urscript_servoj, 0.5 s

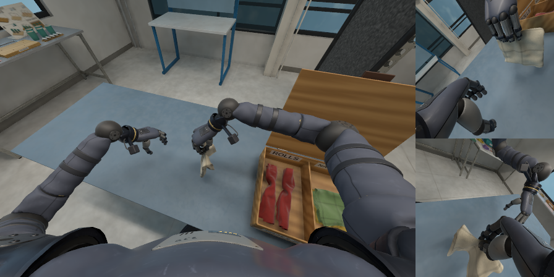R joints 68 27 -82 100 90 -63 -38, 432 16 200, 2 -6 -100, -26 96 -6, 0, tips 18 44 123, 23 57 126, 4 52 125, -13 49 121, -28 50 110. L joints 13 49 -20 114 61 -67 -11, 468 234 170, -2 -3 -100, -73 68 0, 59, tips 15 -10 124, 21 -84 125, 4 -84 125, -13 -84 122, -28 -87 109. Torso joints 836. Base. Head 0 54. Camera 123 0 718, 58 0 -81, 0 -100 0
servoj([1.1812, 0.4702, -1.4326, 1.7418, 1.5649, -1.1070, -0.6656]) # right
rq_move(255) # right
set_thumb([0.018, 0.044, 0.123]) # right
set_index([0.023, 0.057, 0.126]) # right
set_middle([0.004, 0.052, 0.125]) # right
set_ring([-0.013, 0.049, 0.121]) # right
set_little([-0.028, 0.050, 0.110]) # right
servoj([0.2287, 0.8530, -0.3494, 1.9978, 1.0580, -1.1712, -0.1914]) # left
rq_move(97) # left
set_thumb([0.015, -0.010, 0.124]) # left
set_index([0.021, -0.084, 0.125]) # left
set_middle([0.004, -0.084, 0.125]) # left
set_ring([-0.013, -0.084, 0.122]) # left
set_little([-0.028, -0.087, 0.109]) # left
set_torso([0.836])
set_base([0.000, 0.000, 0.0000])
set_head([-0.0005, 0.9478])

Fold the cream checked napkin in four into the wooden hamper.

servoj([1.1879, 0.6161, -1.3809, 1.9118, 1.4590, -1.0347, -0.3362]) # right
set_thumb([0.018, 0.063, 0.114]) # right
set_index([0.020, 0.041, 0.120]) # right
set_middle([0.004, 0.047, 0.122]) # right
servoj([-0.0076, 0.9871, -0.1950, 2.2262, 0.9879, -1.1302, 0.0297]) # left
rq_move(91) # left
set_thumb([0.015, -0.008, 0.124]) # left
set_middle([0.004, -0.085, 0.125]) # left
set_ring([-0.013, -0.086, 0.122]) # left
set_little([-0.027, -0.088, 0.109]) # left
set_base([0.000, 0.000, 0.0005])
set_head([-0.0016, 0.9476])
